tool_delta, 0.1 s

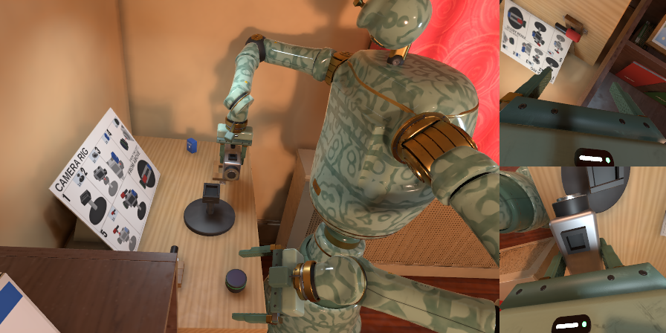R 13 572 856, 0 100 0, -100 0 -4, 56. L 56 539 369, -82 52 24, -4 37 -93, 110. Base. Camera 734, 7 57 82, 99 -13 0

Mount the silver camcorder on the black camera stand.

R548493480500500501490 L500500500500500500500 B500500500
